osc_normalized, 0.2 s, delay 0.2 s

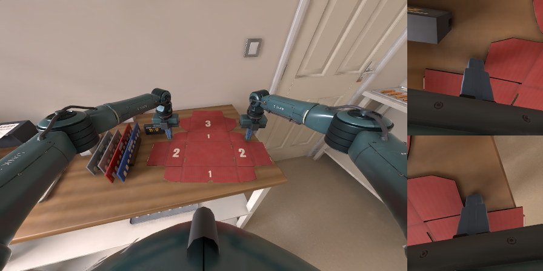R 614 -223 13, 0 -1 -100, 0 -100 1, 0. L 614 169 19, 0 0 -100, 0 -100 0, 0. Base. Head 0 42. Camera 113 0 475, 74 0 -67, 0 -100 0

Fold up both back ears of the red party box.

[0.000, 0.001, 0.028, 0.000, 0.000, 0.000, 1.00, -0.001, 0.001, 0.029, 0.000, 0.000, 0.000, 1.00, 0.000, 0.000, 0.000, 0.000, 0.000]
